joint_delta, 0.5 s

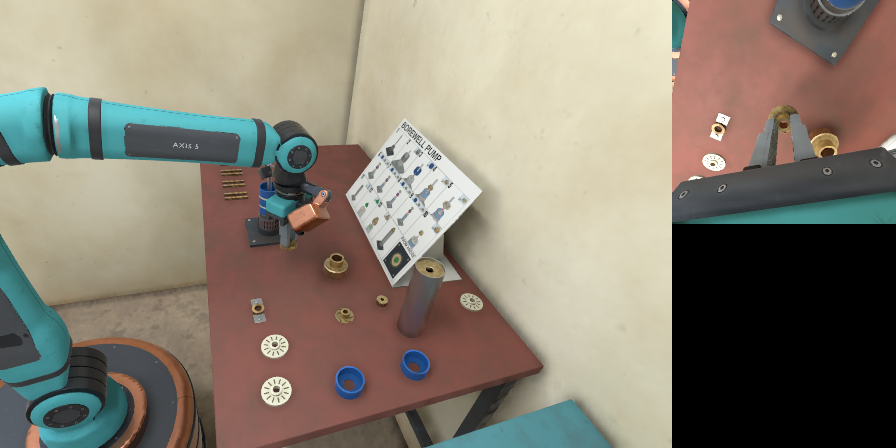R joints -22 -8 109 0 80 54, 532 189 98, 0 0 -100, 53 85 0, 18. Camera 559 -475 624, 9 81 -58, 99 -4 11

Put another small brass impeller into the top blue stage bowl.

R414512345499647421495
